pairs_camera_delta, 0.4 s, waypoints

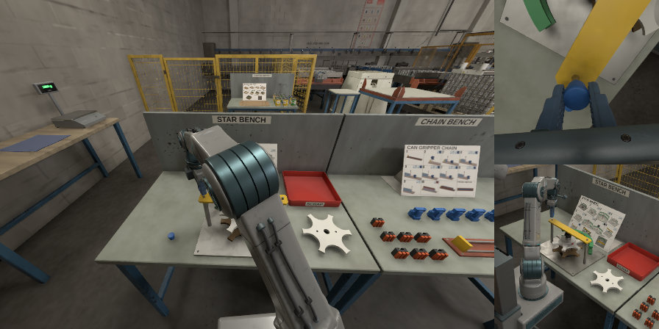R -182 102 669, 0 83 56, 55 47 -69, 25. Base. Camera 689, 0 -83 -56

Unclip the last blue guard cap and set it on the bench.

position x=-84 y=+120 z=+16 rotation rx=-0.1 ry=+0.1 rz=-0.1 grip=-11 | base forward=+0 left=+0 turn_left=+0.0
